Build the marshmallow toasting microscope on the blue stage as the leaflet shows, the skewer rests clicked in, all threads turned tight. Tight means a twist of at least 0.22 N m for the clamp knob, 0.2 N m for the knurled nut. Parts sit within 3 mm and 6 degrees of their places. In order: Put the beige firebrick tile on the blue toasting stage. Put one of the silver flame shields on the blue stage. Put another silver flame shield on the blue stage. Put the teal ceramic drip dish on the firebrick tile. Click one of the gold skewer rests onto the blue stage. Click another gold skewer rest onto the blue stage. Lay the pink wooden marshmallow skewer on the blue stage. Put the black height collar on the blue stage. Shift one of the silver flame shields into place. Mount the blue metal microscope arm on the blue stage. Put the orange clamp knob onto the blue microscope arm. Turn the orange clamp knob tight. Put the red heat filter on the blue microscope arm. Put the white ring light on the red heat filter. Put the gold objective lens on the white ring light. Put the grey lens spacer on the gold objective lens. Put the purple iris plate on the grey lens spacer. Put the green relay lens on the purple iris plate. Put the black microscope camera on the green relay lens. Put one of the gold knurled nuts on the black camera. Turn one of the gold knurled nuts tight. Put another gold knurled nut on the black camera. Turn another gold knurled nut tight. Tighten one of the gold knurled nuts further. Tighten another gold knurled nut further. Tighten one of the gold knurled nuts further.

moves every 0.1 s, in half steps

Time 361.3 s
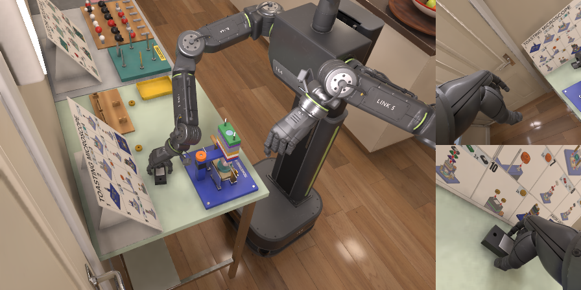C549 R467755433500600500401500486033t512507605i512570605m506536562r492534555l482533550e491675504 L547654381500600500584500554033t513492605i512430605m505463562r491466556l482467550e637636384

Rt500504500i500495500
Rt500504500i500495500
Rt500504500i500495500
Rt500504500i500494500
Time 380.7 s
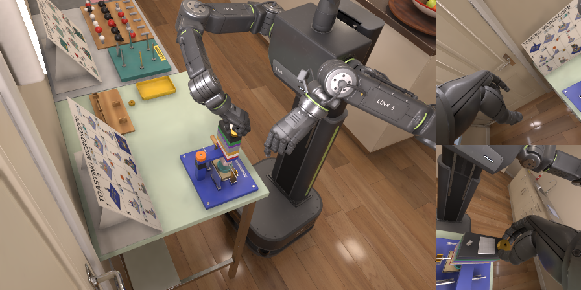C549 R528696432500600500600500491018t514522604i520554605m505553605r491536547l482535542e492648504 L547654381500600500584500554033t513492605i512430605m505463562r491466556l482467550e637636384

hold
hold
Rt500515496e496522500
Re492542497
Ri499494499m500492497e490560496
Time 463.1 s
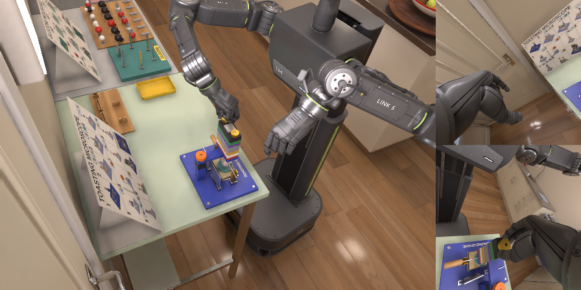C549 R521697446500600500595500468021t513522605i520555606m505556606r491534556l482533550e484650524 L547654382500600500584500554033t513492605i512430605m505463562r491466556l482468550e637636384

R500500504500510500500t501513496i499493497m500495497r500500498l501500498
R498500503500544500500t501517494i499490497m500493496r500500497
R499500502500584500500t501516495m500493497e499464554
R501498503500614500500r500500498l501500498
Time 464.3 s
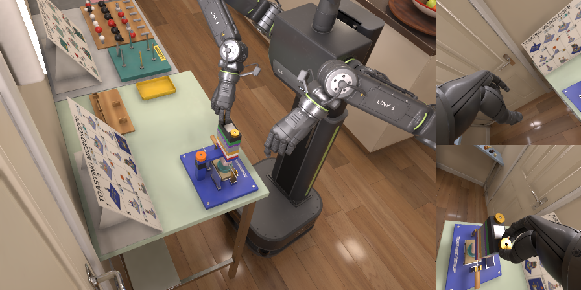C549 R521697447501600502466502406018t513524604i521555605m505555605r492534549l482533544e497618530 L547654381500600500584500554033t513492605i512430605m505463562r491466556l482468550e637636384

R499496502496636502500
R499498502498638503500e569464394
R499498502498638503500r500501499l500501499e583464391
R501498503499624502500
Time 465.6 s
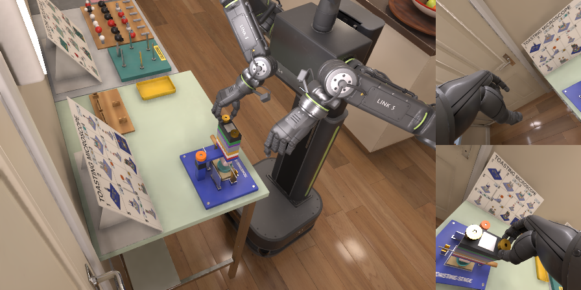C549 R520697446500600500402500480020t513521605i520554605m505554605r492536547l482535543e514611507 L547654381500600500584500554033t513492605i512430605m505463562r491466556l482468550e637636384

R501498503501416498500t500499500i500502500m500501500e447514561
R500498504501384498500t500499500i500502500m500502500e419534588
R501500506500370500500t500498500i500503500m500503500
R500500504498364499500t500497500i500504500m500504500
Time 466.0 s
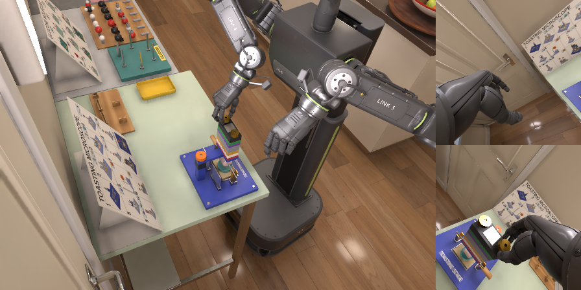C549 R520697446500600501430501429025t513519605i520557605m505557605r492536547l482535543e504614518 L547654382500600500584500554033t513492605i512430605m505463562r491466556l482467550e637636384

R501500506497362501500i500504500r500499501l500500501e434548601
R502498504497366501500t500499500l500500502
R502496504496372500500m500501500r500499505l500499502
R500496500497376498500r500499504l501498505e446576551
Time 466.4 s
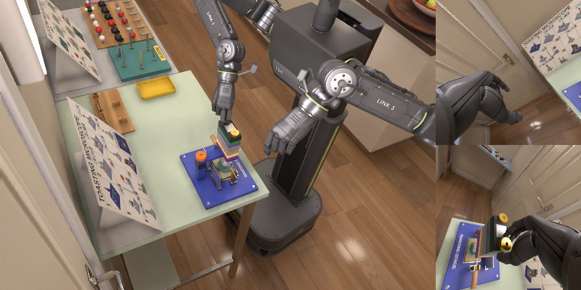C549 R521697447499600502495502400030t513517605i520560605m505560605r492534550l482534545e495621531 L547654382500600500584500554033t513492605i512430605m505463562r491466556l482467550e637636384

R498496499495376497500r500499506l500499503
R498496499495372497500l500500503
R497498501496368495500r500500503
R499498502496364495500l501500502e465618459
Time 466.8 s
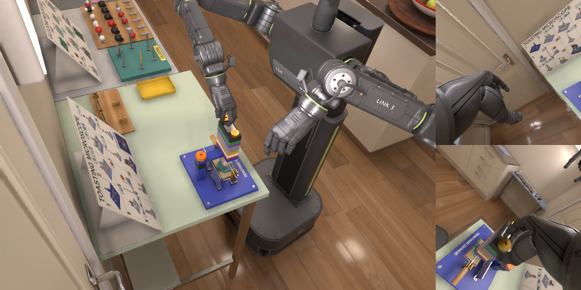C549 R520697447498600502559502419030t513518605i520560605m505560605r492534555l482533549e486638534 L547654382500600500584500554033t513492605i512430605m505463562r491466556l482467550e637636384

R503496502497360493500m500501500
R506496502497382493500
R506496502496422495500
R503498502498460496500
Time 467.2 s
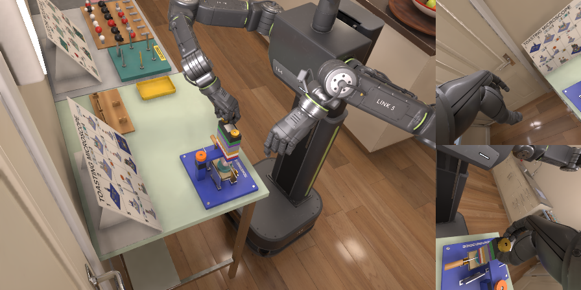C549 R520697446500600500594500466031t513518605i520561605m505561605r492534555l482533550e484651525 L547654381500600500584500554033t513492605i512430605m505463562r491466556l482468550e637636384

hold
hold
R501498503
hold
Rt499506500i500494500m500495500
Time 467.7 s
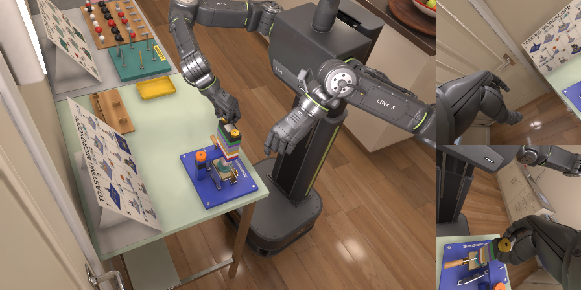C549 R520697446501600500595499469031t513518605i520561605m505561605r492534555l482533550e484652524 L547654382500600500584500554033t513492605i512430605m505463562r491466556l482467550e637636384

R501498503500502500500
Rt500506500i500494500m500495500
Rt500505500i499496500m500495500
R501498503501502503500t500500499i499499499m500498500
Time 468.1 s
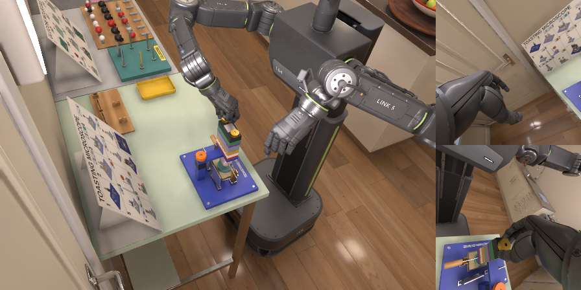C549 R521697446501600500595499469021t512522605i521556606m505556605r492534555l482533550e484652524 L547654381500600500584500554033t513492605i512430605m505463562r491466556l482467550e637636384

Rt501507498i499496499m500498499
R501500503501526503500t501513496i499493498m500496498r500500498l500500498e499486516
R501500503500564500500t502517495i499491497m500494497e498468544
R501500503500602500500r500500497l500500498
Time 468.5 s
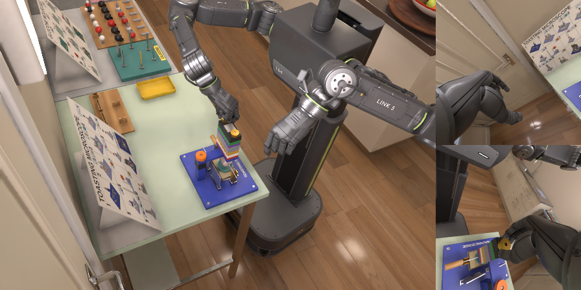C549 R520697446499600501591501457019t512524604i520555605m505555605r492534554l482533548e484650526 L547654381500600500584500554033t513492605i512430605m505463562r491466556l482467550e637636384

R501498503498624499500l500500498e513420565
R502498504498630499500i498491498r500500498
R501496503496628500500r500500498l500500498
R502498504497622498500
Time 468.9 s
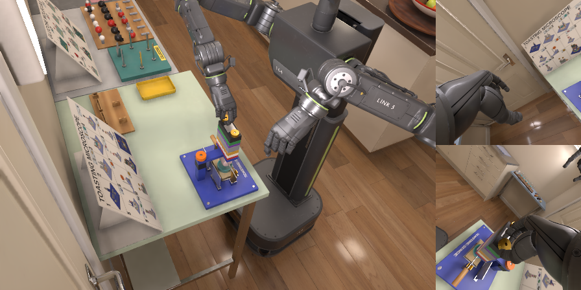C549 R520697446498600502543502410018t513524604i520555605m505555604r492534551l482533546e487635535 L547654382500600500584500554033t513492605i512430605m505463562r491466556l482468550e637636384

R502498504497620498500t501515496r499500498l500501498e552404485
R503498502497620498500
R502498501497624501500m500494498r500501498l500501498
R499496502496630502500e545456424
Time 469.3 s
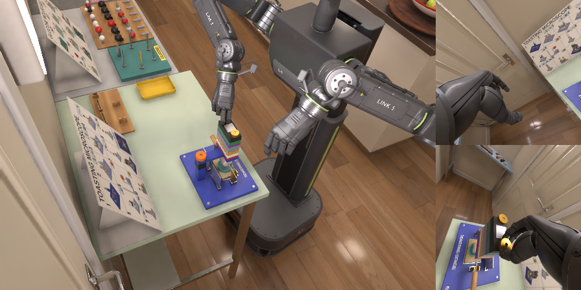C549 R521697447500600502479502402018t511524604i520555606m505556605r492534549l482534544e495621531 L547654381500600500584500554033t513492605i512430605m505463562r491466556l482467550e637636384

R499496502496636502500
R499498502498638503500e574452393
R499498502498638503500t503515495r499501499e586456389
R499498502498634503500e600454393
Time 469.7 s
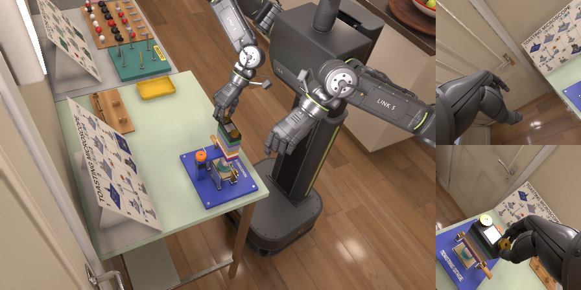C549 R521697446501600501419501442018t512524605i520555606m505555604r492535548l482535543e505614516 L547654381500600500584500554033t513492605i512430605m505463562r491466556l482468550e637636384

R501498503499600502500e582468422
R501498503499560502500
hold
hold
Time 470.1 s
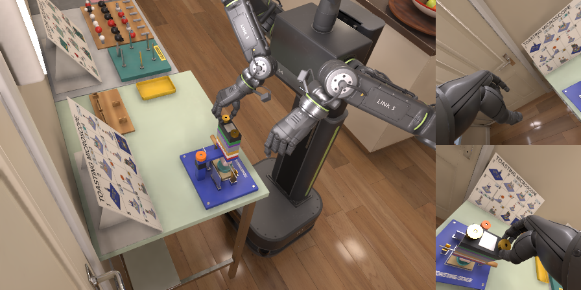C549 R521697446500600500402500481018t511523604i520554605m505555605r491535547l482535543e515610507 L547654381500600500584500554033t513492605i512430605m505463562r491466556l482468550e637636384

hold
hold
Rt503513497i499494498m500496499
R501498503500492500500t501505499i500498499m500498499
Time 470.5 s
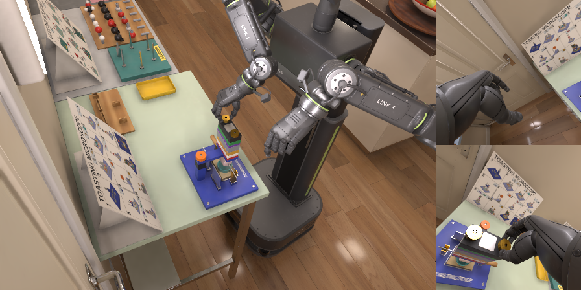C549 R521697446500600500402500482019t512523604i520554605m505555605r491535547l482535543e515610506 L547654381500600500584500554033t513492605i512430605m505463562r491466556l482467550e637636384

R498498503500458500500t500499500i500501500m500501500
R501498503500416500500t500499500i500501500e442518558
R501498503500384500500t500499500i500502500m500502500e415536586
R501500506500370500500t499499500i500503500m500503500
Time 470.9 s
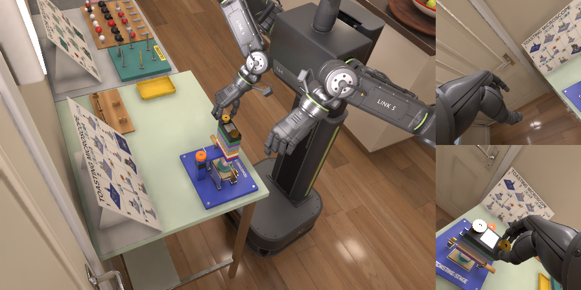C549 R521697446500600501413500450023t512521605i520556605m505556605r491535547l482535543e509612513 L547654381500600500584500554033t513492605i512430605m505463562r491466556l482467550e637636384

R498500506500364500500t499497500i500504500m500504500
R500500504500364500500m500502500e433548599
R501498503498366499500t500498500i500503500m500501500r500500501l500500501
R501496503497372498500t501499500m500501500r501498503l501498502
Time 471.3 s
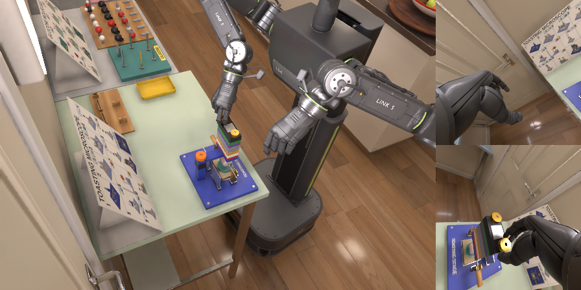C549 R521697447500600502469502405029t511518605i520560605m505559605r491535548l482535543e497619529 L547654382500600500584500554033t513492605i512430605m505463562r491466556l482468550e637636384

R499496502497376498500r500499505l500499504
R500496500497376498500r500499503l500499503
R498498499497374498500r500500502
R500498500498368496500r500500502l500500501
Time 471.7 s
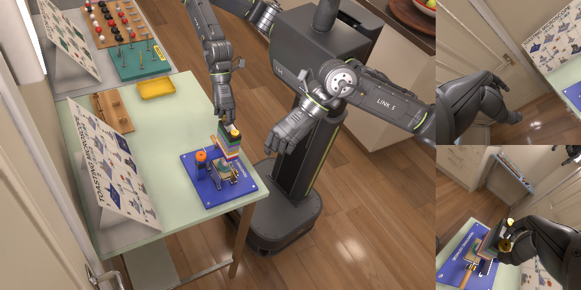C549 R520697447498600502535503406030t512518605i520561605m505560605r492534552l482533547e489632535 L547654382500600500584500554033t513492605i512430605m505463562r491466556l482467550e637636384

R501498503497364493500l501500501
R502498504497360493500r500500502l501500501e479600435
R503496502497382493500r500500502l500500501
R506496502499422494500l500500501
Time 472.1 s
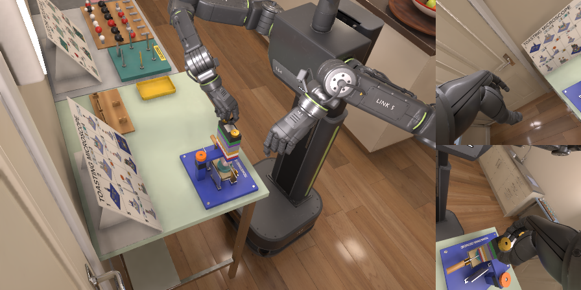C549 R520697447498600501588502453030t512518605i520561605m505560605r492534554l482533548e484648527 L547654382500600500584500554033t513492605i512430605m505463562r491466556l482468550e637636384

Rl500500501
Rl500500501
hold
R500500504
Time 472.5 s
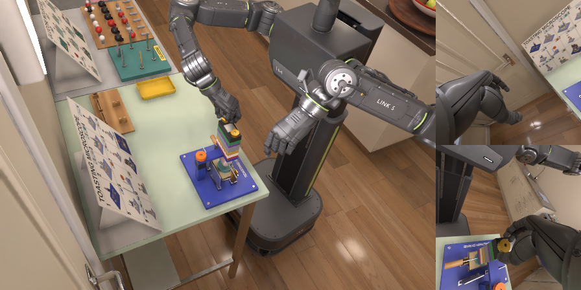C549 R521696446500600500595500468030t512518605i520561605m505560605r492534555l482533549e484651524 L547654382500600500584500554033t513492605i512430605m505463562r491466556l482467550e637636384

Rl501500501
Rt500506500i500495500m500496501
hold
Rt500506500i500494500m500495500
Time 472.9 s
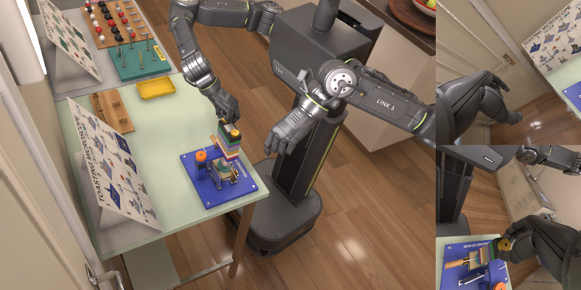C549 R521697446500600501595500468022t512522605i520557605m505557606r492534555l482533550e484651524 L547654381500600500584500554033t513492605i512430605m505463562r491466556l482468550e637636384

R501500503499502502500t500503500i500494500m500494500
Rt500500499i500494500m500494500
Rt501507498i499497499m500498499
R500500504500524500500t501513496i498496498m500496497r500500498l500500498
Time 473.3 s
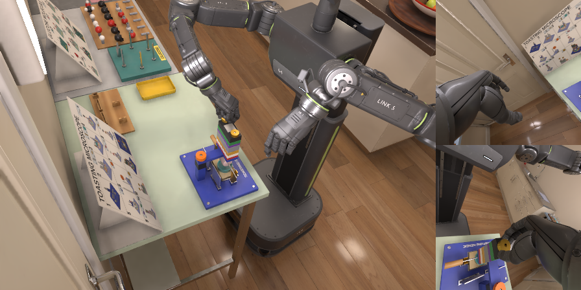C549 R521697446499600500595501467020t512522605i520554606m505555606r492534555l482533550e484651524 L547654381500600500584500554033t513492605i512430605m505463562r491466556l482468550e637636384

R498500503500564500500t502519495i498494498m500494497e497474546
R499498502500602500500t502517495i499493498m500494497r500500497
R501498503498624499500t502515496l501500498e513418570
R502498504498630499500t501514496m500493497r500500498
